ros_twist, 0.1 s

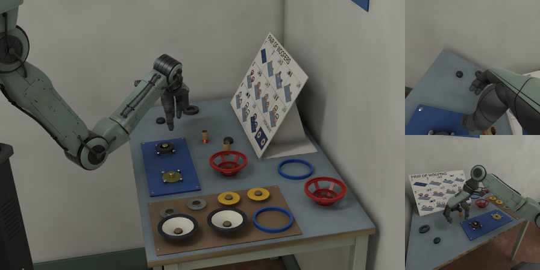R 658 -128 69, -1 0 -100, 96 29 -1, 66, tips 19 13 149, 31 99 150, 9 99 150, -13 48 80. Base. Camera -947 -1022 999, 79 39 -48, 42 -91 -5

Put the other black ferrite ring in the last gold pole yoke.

twist: {linear: {x: 0.209, y: 0.035, z: -0.003}, angular: {x: -0.01, y: -0.03, z: -0.64}}
gripper: {position: 0.067}
thumb: {thumb_x: 0.000, thumb_y: 0.000, thumb_z: 0.000}
index: {index_x: 0.000, index_y: 0.000, index_z: 0.000}
middle: {middle_x: 0.000, middle_y: 0.000, middle_z: 0.000}
ring: {ring_x: 0.000, ring_y: 0.000, ring_z: 0.000}
cmd_vel: {linear: {x: 0.000, y: 0.000}, angular: {z: 0.00}}
